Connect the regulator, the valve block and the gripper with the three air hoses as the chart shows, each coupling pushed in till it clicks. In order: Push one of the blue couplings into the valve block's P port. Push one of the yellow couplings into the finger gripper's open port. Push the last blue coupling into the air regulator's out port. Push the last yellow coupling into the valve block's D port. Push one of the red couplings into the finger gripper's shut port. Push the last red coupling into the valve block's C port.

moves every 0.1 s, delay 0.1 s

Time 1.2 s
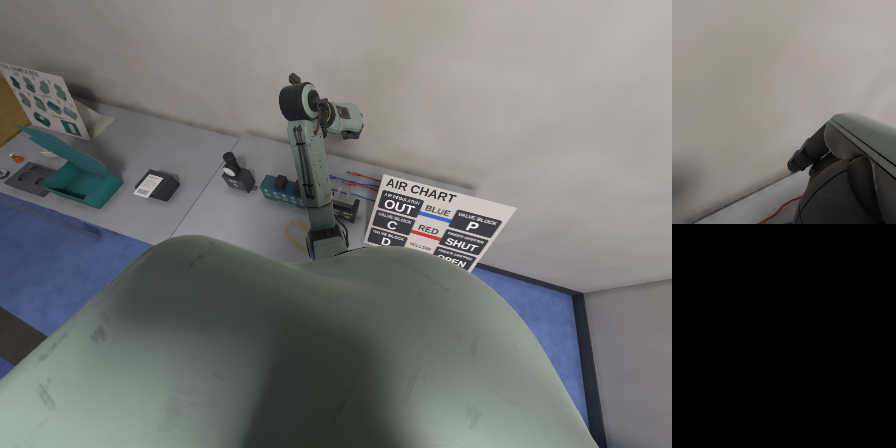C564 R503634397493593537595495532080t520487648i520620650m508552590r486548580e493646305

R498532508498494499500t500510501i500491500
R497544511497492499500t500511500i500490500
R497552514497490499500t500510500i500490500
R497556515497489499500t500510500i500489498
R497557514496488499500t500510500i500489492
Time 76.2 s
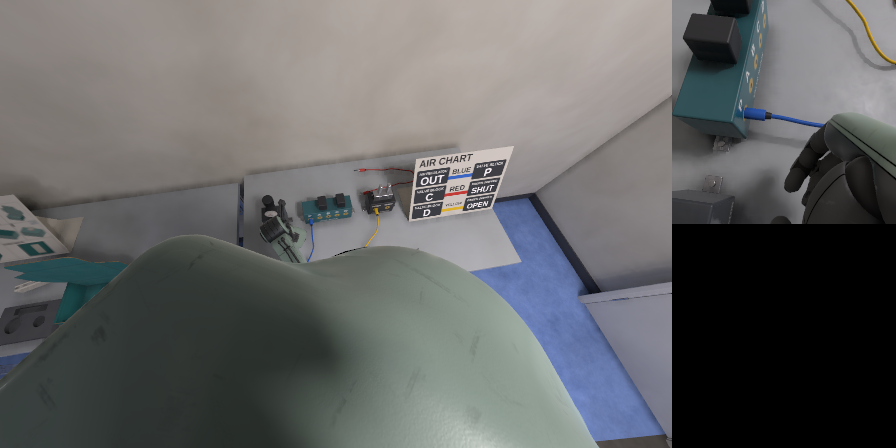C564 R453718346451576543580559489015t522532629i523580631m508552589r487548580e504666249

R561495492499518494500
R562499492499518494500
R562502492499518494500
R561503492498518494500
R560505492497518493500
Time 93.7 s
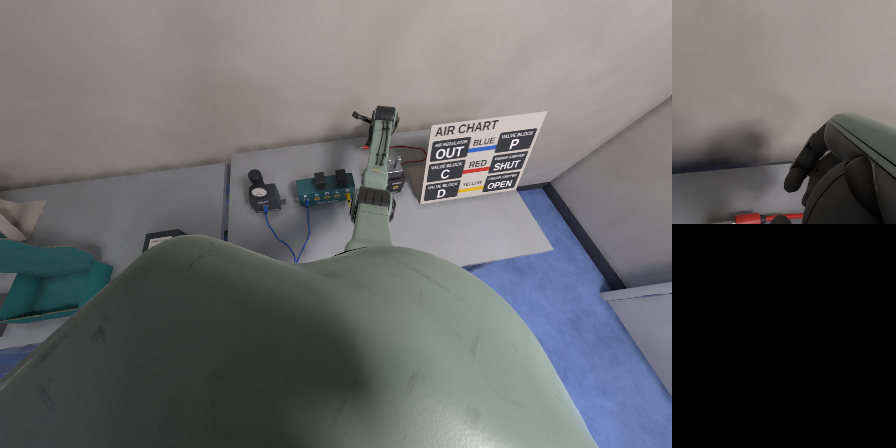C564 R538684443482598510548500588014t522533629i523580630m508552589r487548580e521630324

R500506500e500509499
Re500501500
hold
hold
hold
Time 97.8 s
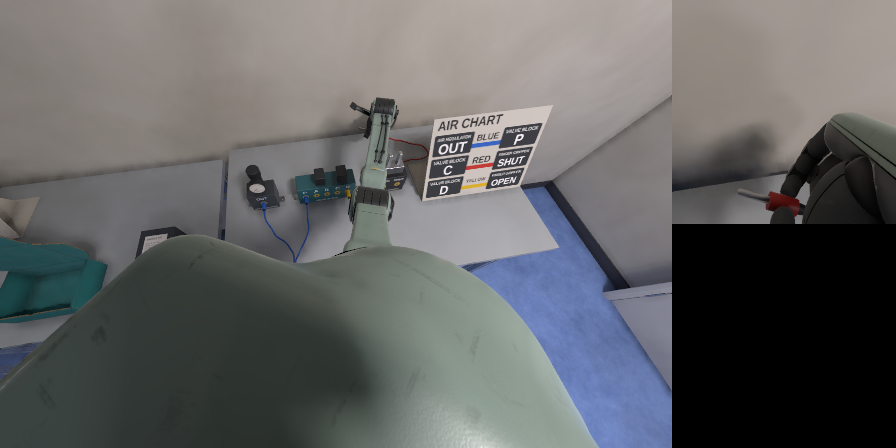C564 R535670444475595517551498586002t523541628i524570631m508554576r487552568e521630323

R511440493509503512500t502515493i503486492
R511441493510503513500t502515492i503485491
R511442493510503514500
R511446493509503513500t501517492i503484492
R510451494508503512500
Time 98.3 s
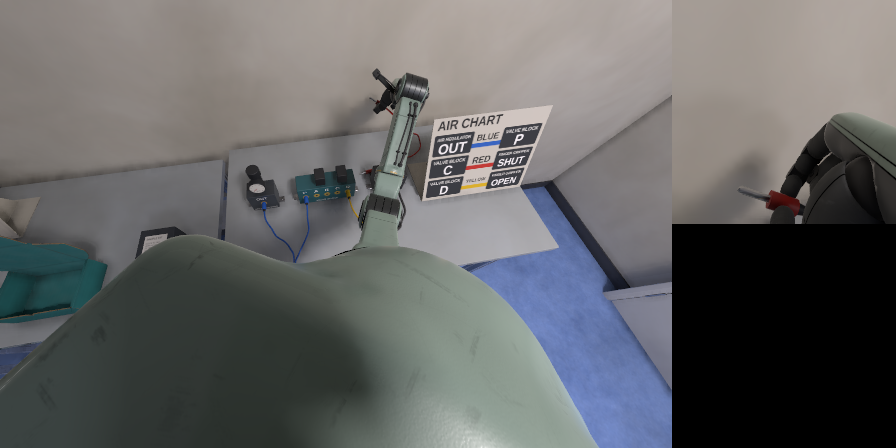C564 R540638441456583536557495582001t523541628i525569630m508554576r487552568e528631320

R508460496507502510500
R506470497506501507500
R503482498503501504500t503516492
Rt503512495i499488494m500500499r500500499
Rt502507497i498492496
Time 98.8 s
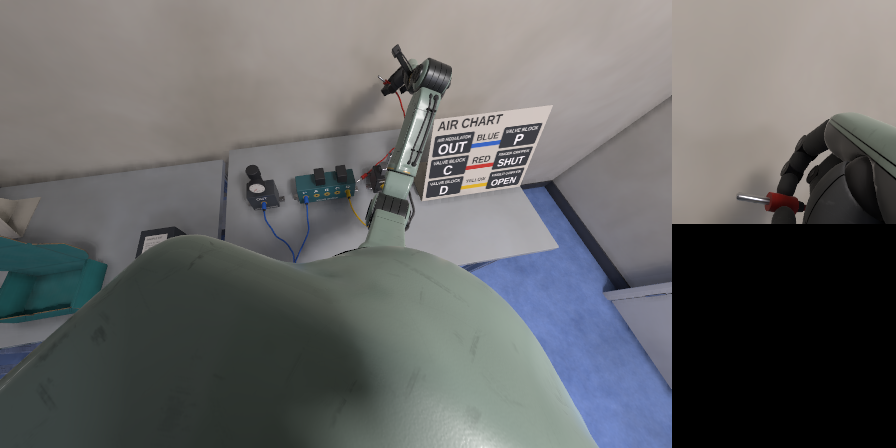C564 R542624440449574543560495580001t522541628i527569631m508554576r487552567e532630320

R500500500
Ri500492496
Ri501493496
hold
hold
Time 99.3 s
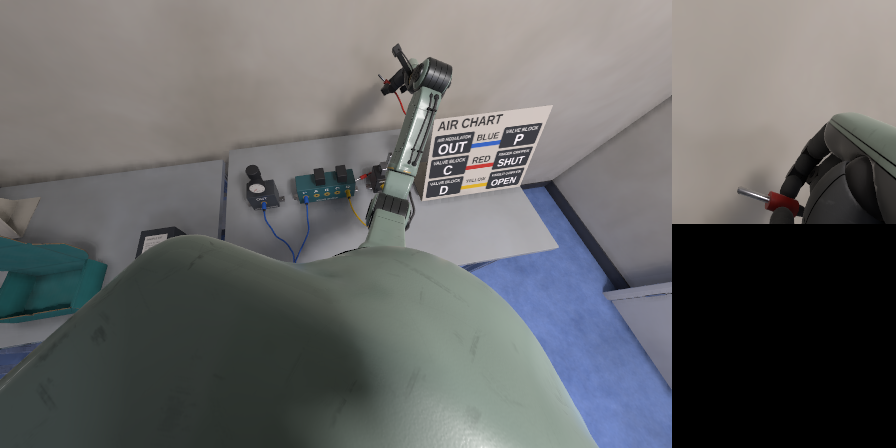C564 R542624440449574543560495580002t523540629i524569631m508554575r487552567e532630320

hold
hold
hold
hold
hold
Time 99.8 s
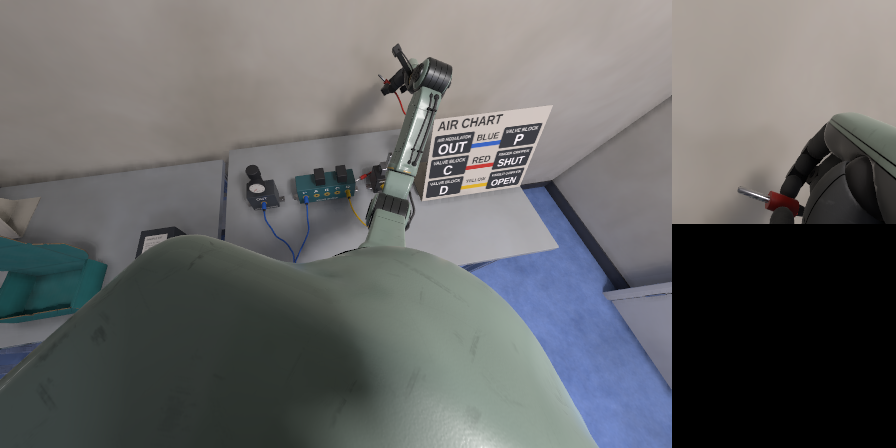C564 R542624440449574543560495580002t523540629i524570631m508554575r487552567e532630320

hold
hold
hold
hold
hold
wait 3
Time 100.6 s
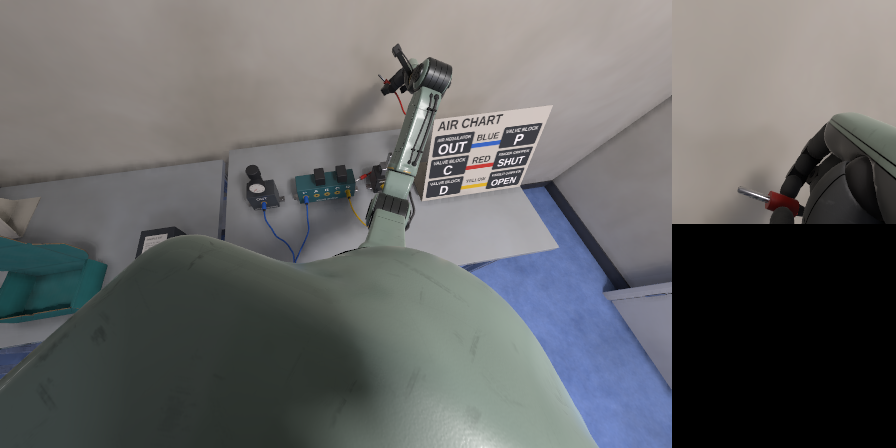C564 R542624440449574543560495580002t523540629i524570631m508554575r487552567e532630320

hold
hold
R498484499502502501500
R495467498505504503500
R492452497506506504500t501509496i501492496m500500501r500500501
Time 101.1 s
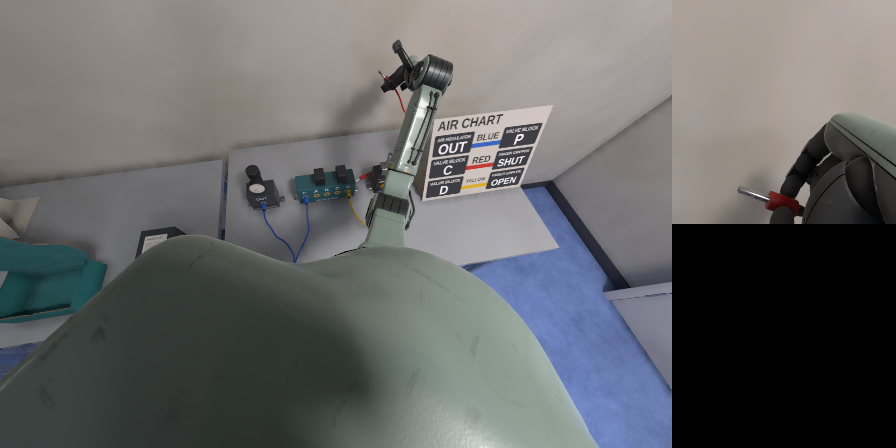C564 R541616440448571548562493578002t523540629i524570631m508554575r487552567e531630320

R490442496507508505500t501508496
R488436496508509505500t501509496
R488435496508509505500t502511495i502490495
R489434495509509505500t501513494i502489494
R489434493509510505500t502514493i503487493
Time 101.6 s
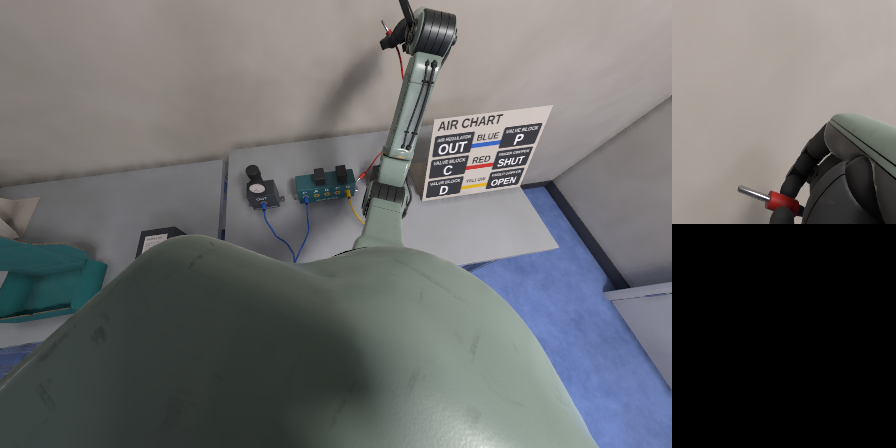C564 R536581438452558566576489565002t523541628i524569631m508554576r487552568e528622327

R489434491509511505500t502515493i503485492
R489434489509511505500t502517492i503484491
R490434487509512505500
R491435484509514504500
R492437479509516504500
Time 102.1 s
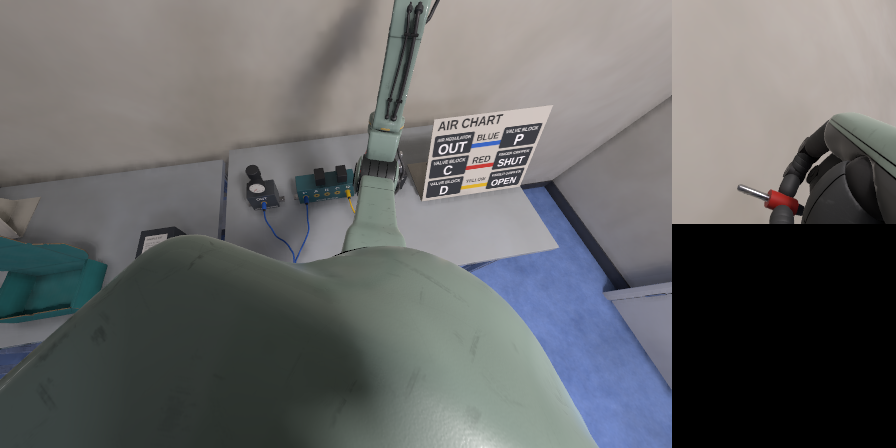C564 R531548433463542583588488546001t524541628i526569631m508554576r487552568e522612335

R493439473509518503500
R496445465509520502500
R498452458508522501500
R502464453506524500500
R506475451505524499500
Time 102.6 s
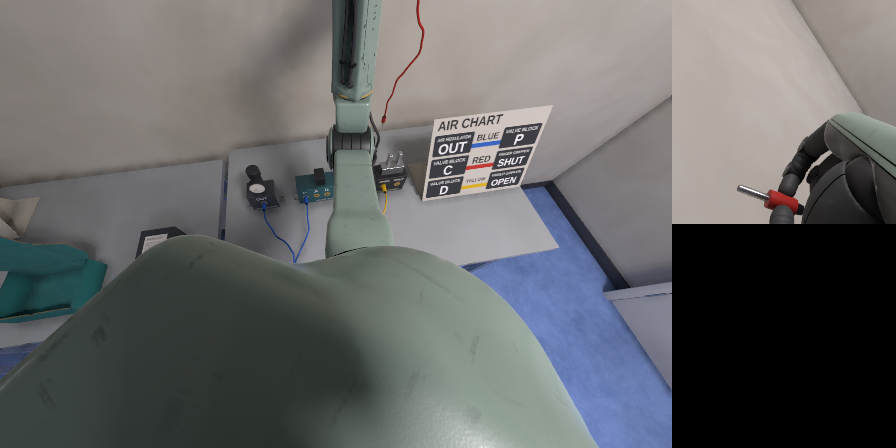C564 R531516412499525597599487504001t524542629i526569631m508554576r487552568e502595343

R510484448503525498500
R516491443502526498500
R522499440501526497500
R527506441499525497500
R532511446498523497500
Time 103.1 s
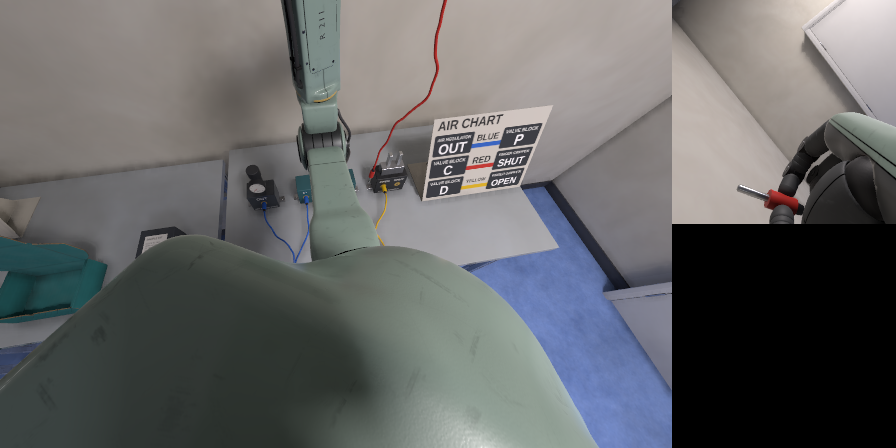C564 R543512380543519588590485459001t524542629i526569631m508554576r487552568e491596342

R538515450497520497500
R545518456496517498500
R551520461495514499500
R556522467494510499500
R559523473494506500500
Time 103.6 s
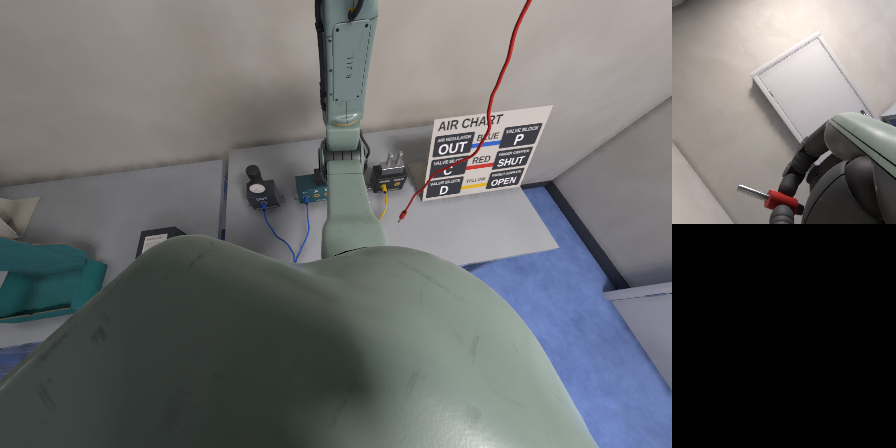C564 R569522356566522572575478438001t524542629i526569631m508554576r487552568e508605339

R560522479494503500500
R559522484494500501500
R557523488494498501500
R556525492493497501500
R556528495493495502500
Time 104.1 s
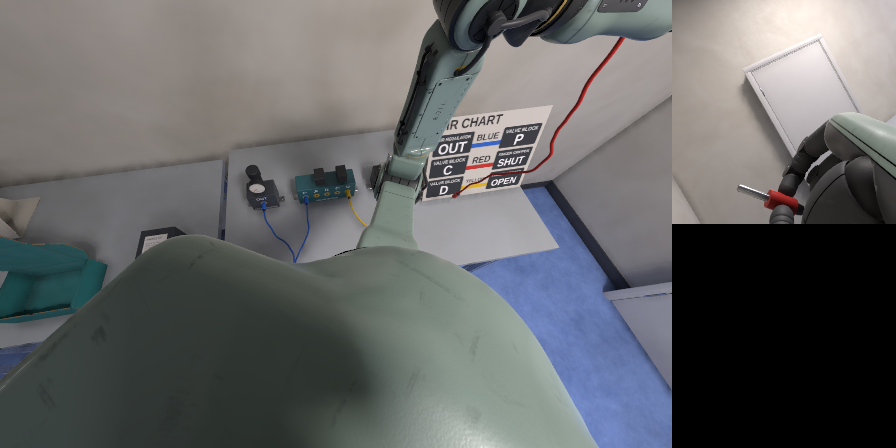C564 R601535348566531569576472441001t524542629i526569631m508554576r487552568e541615327

R555534497493493503500
R551542498492493503500
R537552499492493504500
R518560501493493504500
R495563501494494503500
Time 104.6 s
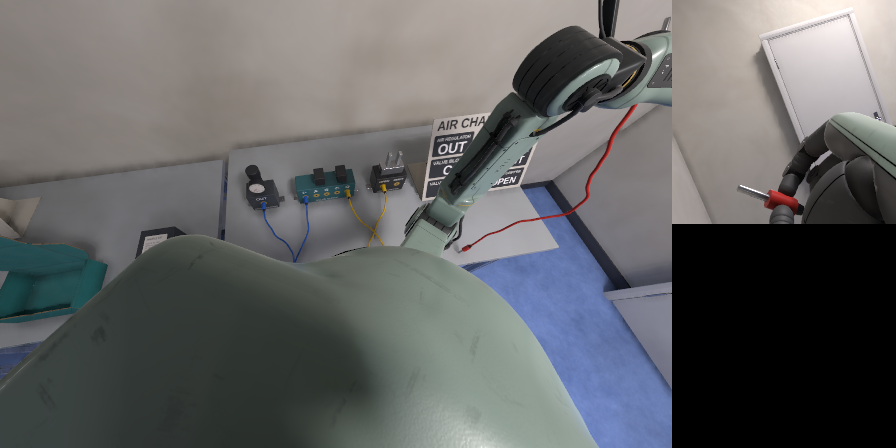C564 R623561347554545571584470455001t524542629i526569631m508554576r487552568e555632305

R478562500494496504500
R468559500494497504500
R464557500495498504500t503514492i501485491
R462556500495497505500t503516492i501484490
R462555499494495506500
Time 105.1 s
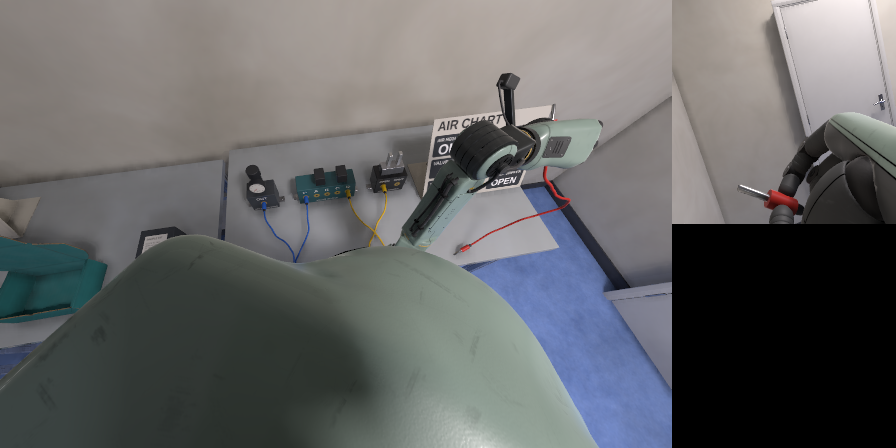C564 R608591346547554569588472462001t524541628i526569631m508554576r487552568e539650291

R463555500493494507500
R464556501493493508500i500483490
R467558502492491509500
R470558502491489510500
R472559503490488512500i503485491
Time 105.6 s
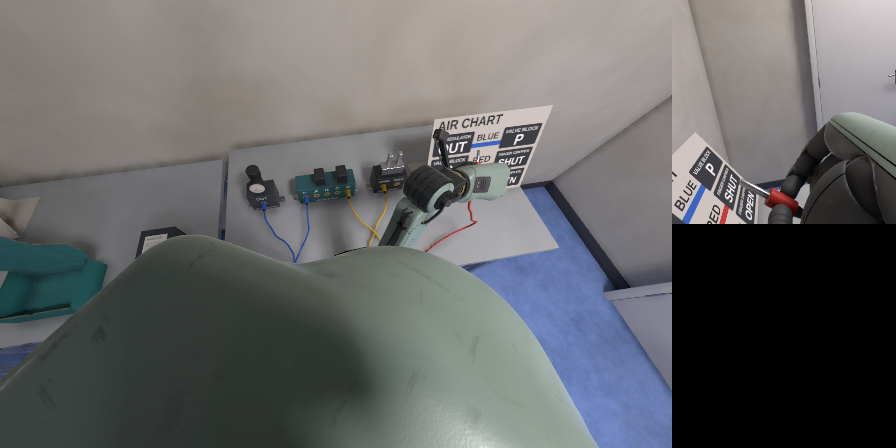C564 R586626347527570566596482480001t525541628i524569631m508554576r487552568e517664267

R474560505489487513500
R476560508488487514500
R478560510486488515500
R479561514483490515500
R480559518482492516500
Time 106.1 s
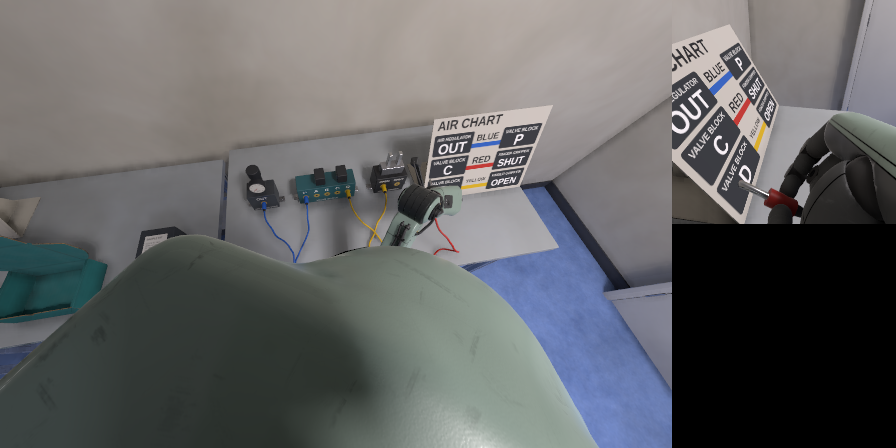C564 R573657350496586551600503502001t525541628i525569631m508554576r487552568e513665259

R482553523480495516500
R485544525479498514500
R488533523481501510500
R491524519484502508500
R494516514488502506500
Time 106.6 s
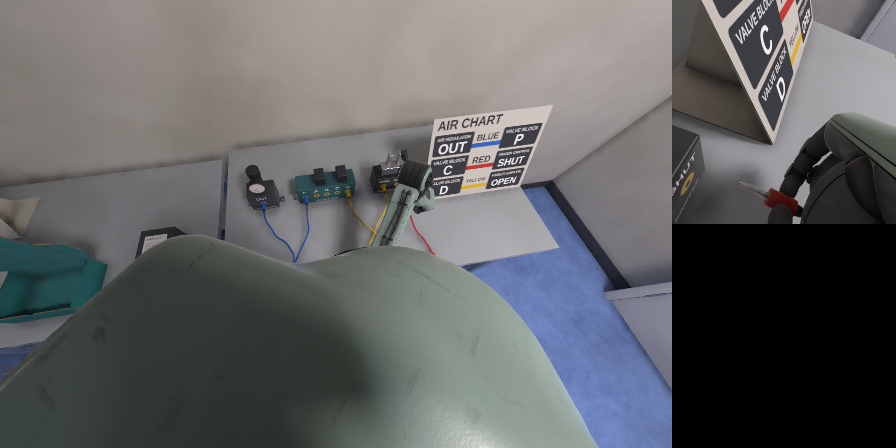C564 R562684361470594515595530499001t525541628i525569631m508554576r487552568e520660278

R497510509493502503500
R499505504497501501500
Rt500514493i502486492m500500499
Rt500510496i501490495r500500499
Rt500507497i501492496
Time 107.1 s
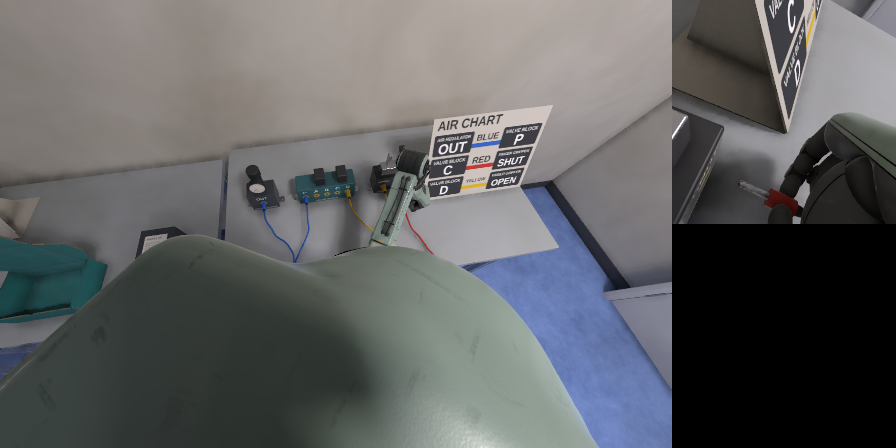C564 R561687364467594509594533495001t525541629i525569631m508554575r487552567e521658283

hold
hold
hold
hold
hold
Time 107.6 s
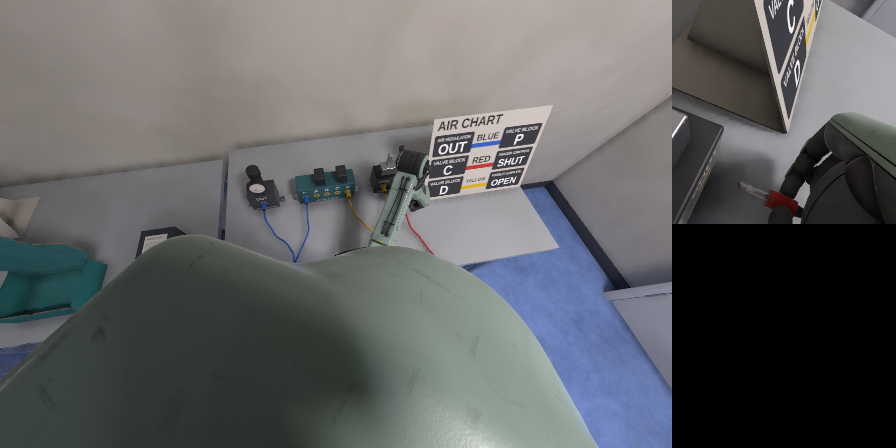C564 R561687364468594509594533495002t525541629i525569631m508554575r487552567e521658283

hold
hold
hold
hold
hold
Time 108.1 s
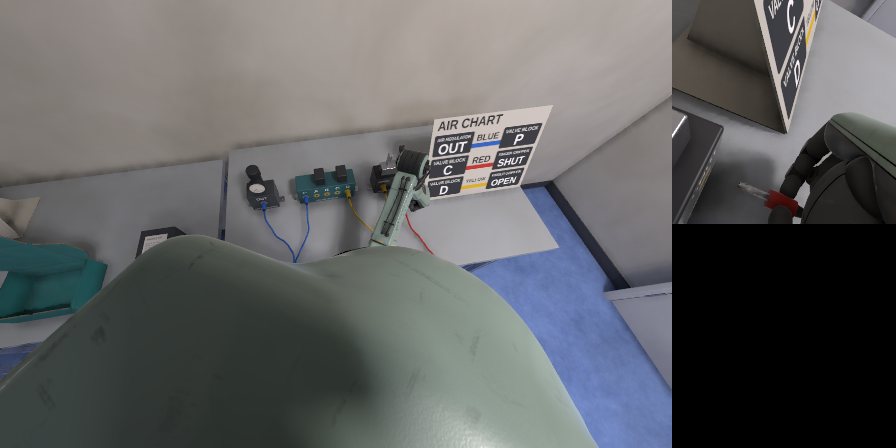C564 R561687364468594509594533495002t525541629i525569631m508554575r487552567e521658283

hold
hold
hold
hold
hold
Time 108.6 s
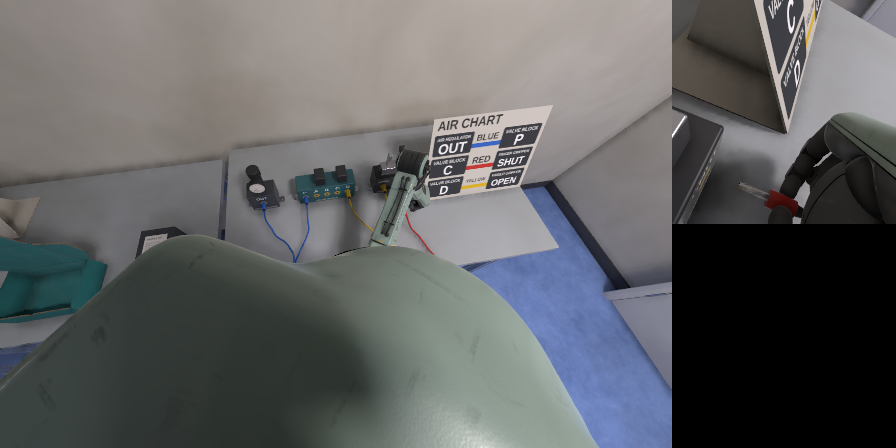C564 R561687364468594509594533495002t525541629i525569631m508554575r487552567e521658283

hold
hold
hold
hold
hold
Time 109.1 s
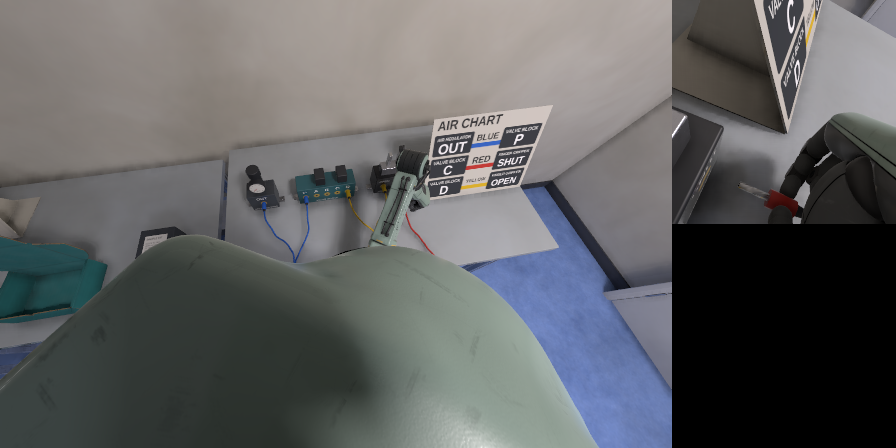C564 R561687364468594509594533495002t525541629i525569631m508554575r487552567e521658283

hold
hold
hold
Rt499508497
hold
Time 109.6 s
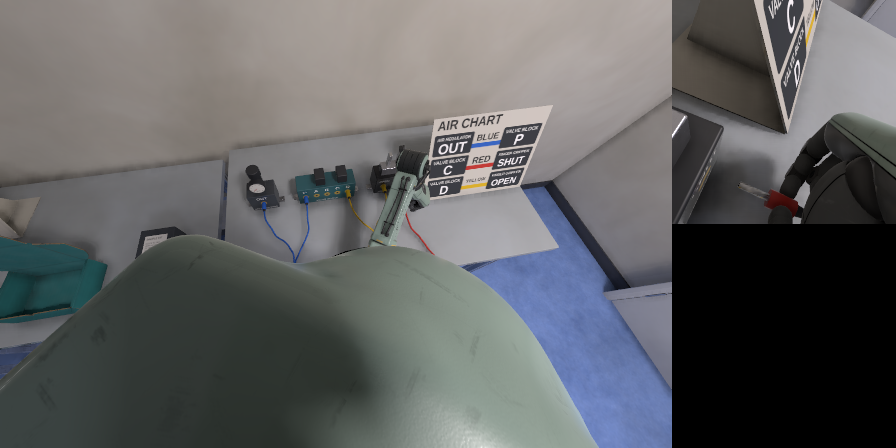C564 R561687364468594509594533495002t524540629i525569631m508554575r487552567e521658283

hold
hold
hold
hold
hold
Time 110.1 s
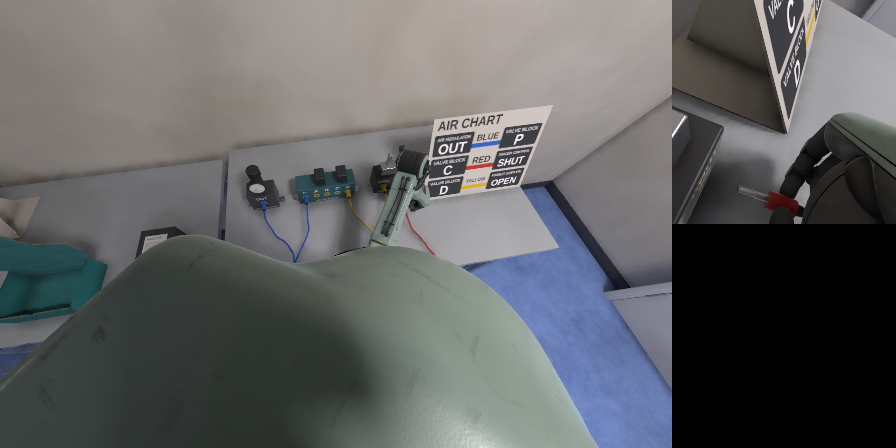C564 R561687364468594509594533495002t523540629i525569631m508554575r487552567e521658283

hold
hold
hold
hold
hold
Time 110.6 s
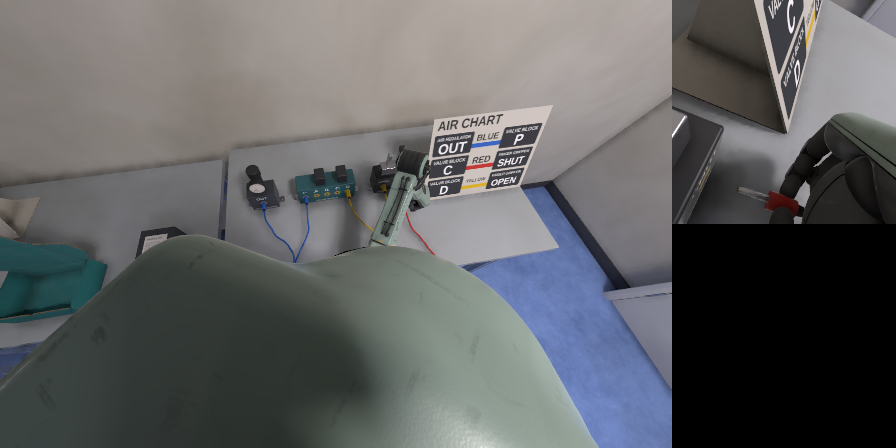C564 R561687364468594509594533495002t523540629i525569631m508554575r487552567e521658283

hold
hold
hold
hold
hold
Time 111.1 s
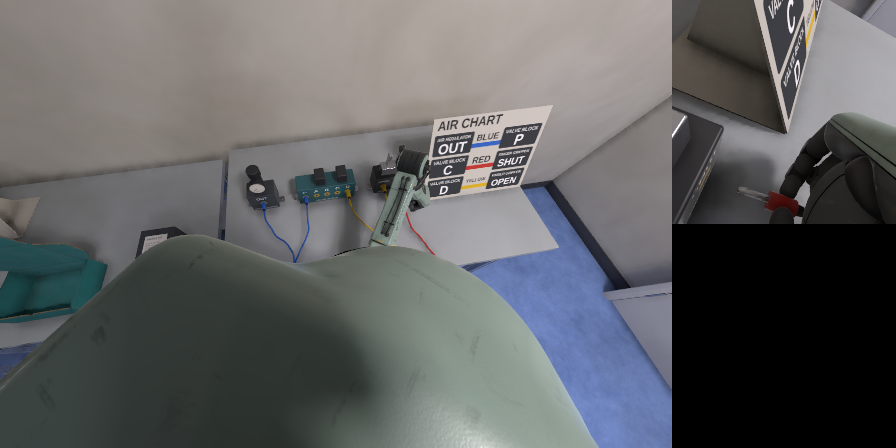C564 R561687364468594509594533495002t523540629i525569631m508554575r487552567e521658283

hold
hold
hold
hold
hold
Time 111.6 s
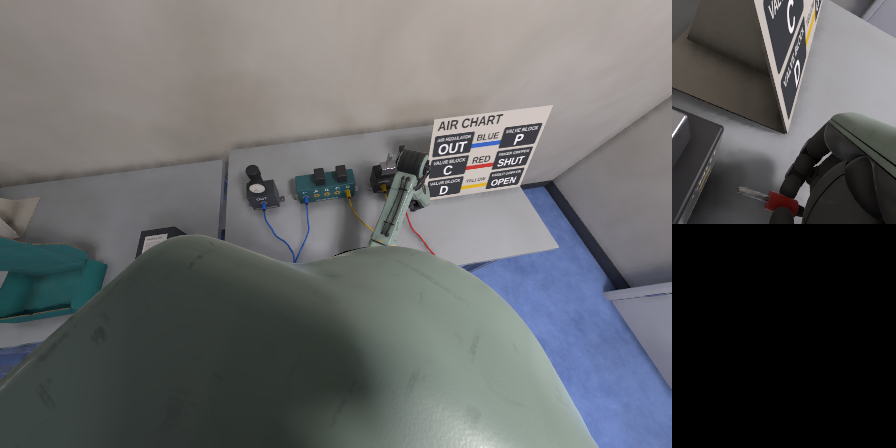C564 R561687364468594509594533495002t523540629i525569631m508554575r487552567e521658283

hold
hold
hold
hold
Rt502508496i501493496
